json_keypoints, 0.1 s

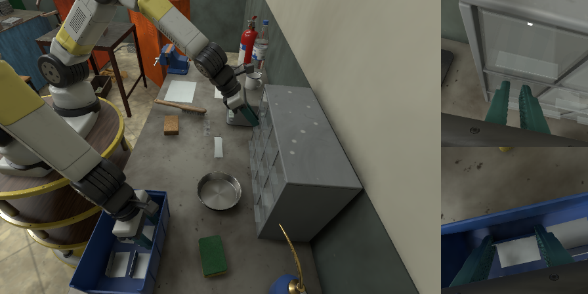R 522 -364 27, 26 0 -97, 0 -100 0, 59. L 814 -4 183, 64 0 -77, 0 -100 0, 16. Camera 678 -599 642, 3 70 -71, 100 3 8
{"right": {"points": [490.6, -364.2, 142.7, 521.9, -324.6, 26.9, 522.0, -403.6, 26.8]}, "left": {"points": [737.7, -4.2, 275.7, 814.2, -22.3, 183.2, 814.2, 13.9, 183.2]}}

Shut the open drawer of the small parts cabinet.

{"right": {"points": [491.0, -363.6, 142.7, 522.3, -318.1, 26.8, 522.4, -409.0, 26.8]}, "left": {"points": [738.4, -3.8, 275.4, 815.2, -22.0, 183.2, 815.2, 14.3, 183.2]}}
